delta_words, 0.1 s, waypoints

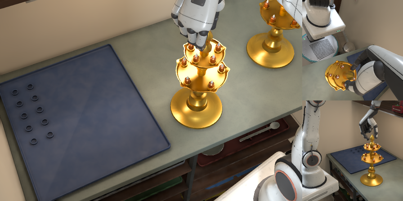R 147 820 787, 16 94 30, -45 34 -82, 24, tips 21 35 177, 22 99 178, 9 62 105, -14 57 93, -30 55 84. Base. Camera 1182, 0 82 57, 100 1 0

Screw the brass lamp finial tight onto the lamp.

R down 1 near 1 cw 1 close 7t500505500i500494500m500500499r500500500l500500500 B500500500
